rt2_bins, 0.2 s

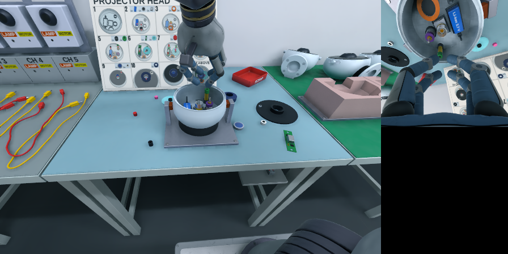R 705 123 891, 37 -16 -92, 40 92 0, 13, tips 18 -17 146, 18 12 144, -18 13 145, -18 -13 145. Base. Head -4 43. Camera 317 184 1071, 73 -5 -68, -7 -100 0

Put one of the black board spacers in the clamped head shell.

0 119 143 131 130 131 159 176 128 128 128 128 128 128 128 128 128 128 128 128 128 128 128 128 128
